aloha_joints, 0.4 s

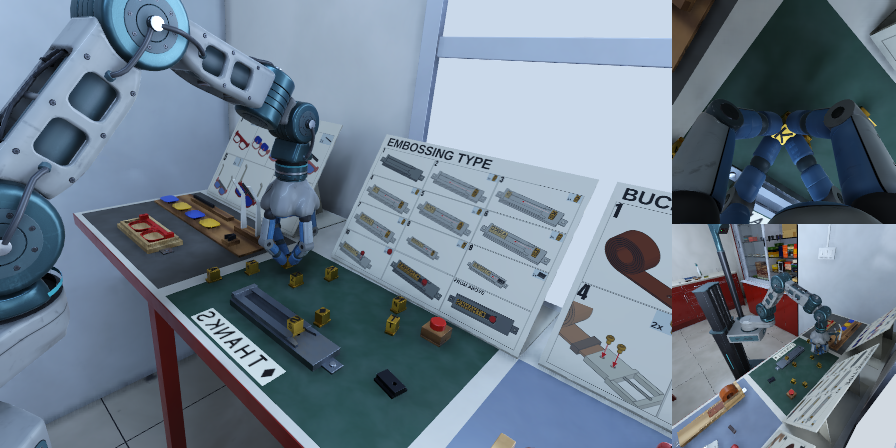R joints 9 30 33 89 0 58 99, 562 -298 45, 0 0 -100, -74 -67 0, 11, tips 0 -16 154, 17 0 156, 0 15 155, -17 0 156. Torso joints 537. Base. Camera -135 -365 401, 93 -3 -38, 0 -100 7
[0.150, 0.531, 0.578, 1.557, -0.003, 1.006, 1.732, 0.07, 0.000, -0.016, 0.154, 0.017, 0.000, 0.156, 0.000, 0.015, 0.155, -0.017, 0.000, 0.156, 0.537, 0.000, 0.000, 0.000]

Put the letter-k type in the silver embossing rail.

[0.224, 0.481, 0.465, 1.640, -0.004, 1.034, 1.153, 0.00, 0.000, -0.011, 0.152, 0.002, 0.000, 0.148, 0.000, 0.003, 0.149, -0.002, 0.000, 0.148, 0.537, 0.000, 0.000, 0.000]
